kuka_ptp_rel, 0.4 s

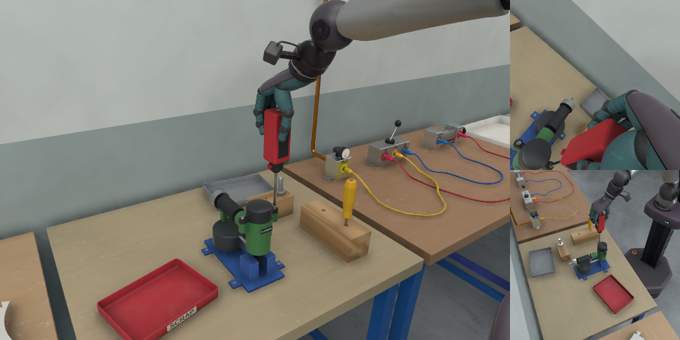R joints 16 15 4 91 -8 37 12, 589 -117 1200, 1 0 -100, 94 -34 1, 36, tips 15 21 124, 22 72 126, 4 72 125, -12 71 122, -27 68 109. Torso joints 748. Camera 234 522 1455, 48 -77 -42, -84 -53 2

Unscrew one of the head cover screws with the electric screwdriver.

PTP_REL {A1 0.03, A2 -0.19, A3 0.07, A4 -0.97, A5 0.17, A6 1.14, A7 -0.20}
GRIP(20.7)
